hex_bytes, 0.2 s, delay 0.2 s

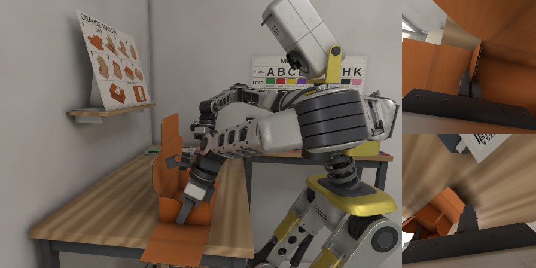R 19 279 969, -6 95 -31, 54 29 79, 0. L -48 331 596, -40 91 6, 14 0 99, 3. Base. Camera 349, 0 18 98, 100 -1 0

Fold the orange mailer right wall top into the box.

7F27D39148777C380CFFF800800800800800800FFF800800800
